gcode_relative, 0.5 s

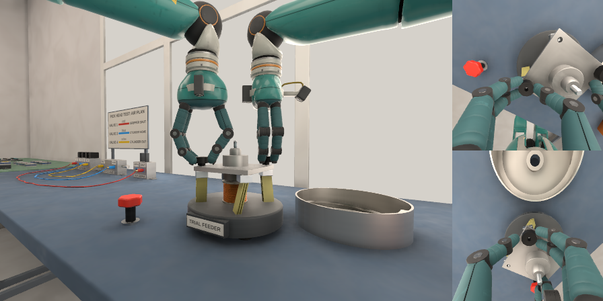R 588 -28 129, 0 0 -100, -100 -9 0, 25, tips 0 -22 145, 12 21 146, -12 21 147. L 549 89 127, 0 0 -100, 5 -100 0, 16, tips 0 17 145, 12 -16 146, -12 -16 146. Base. Camera 187 9 144, 99 10 -2, 10 -99 0

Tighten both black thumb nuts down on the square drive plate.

T1 G91 G1 X-0.4 Y0.2 Z-2.5 A0.0 B-0.2 C11.8 S2.3
T1 M100 (thumb) 0.0 6.5 -2.9
T1 M100 (index) 0.0 -4.8 -1.8
T1 M100 (middle) 0.0 -5.7 -1.9
T2 G91 G1 X-1.2 Y0.7 Z1.2 A0.1 B0.0 C-11.8 S24.2
T2 M100 (thumb) 0.0 10.2 2.6
T2 M100 (index) 0.0 -8.3 1.3
T2 M100 (middle) 0.0 -8.1 1.2
